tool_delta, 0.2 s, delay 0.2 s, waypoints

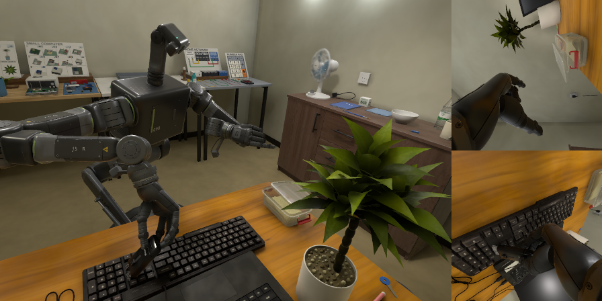R -148 449 414, -2 58 -81, 65 63 43, 12, tips 15 32 124, 23 58 126, 4 60 125, -13 60 121, -27 56 110. L 175 370 830, 97 24 4, -13 35 93, 66, tips 15 8 124, 16 -102 125, 6 -43 74, -10 -40 66, -21 -39 60. Base. Camera 535, 2 43 90, 100 -6 0

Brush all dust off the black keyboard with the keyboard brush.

R450581457500499501488t501527489i497484493m501494498r500496498 L499500499500500500499t500500501i500500500m500500500l501501499 B500501500
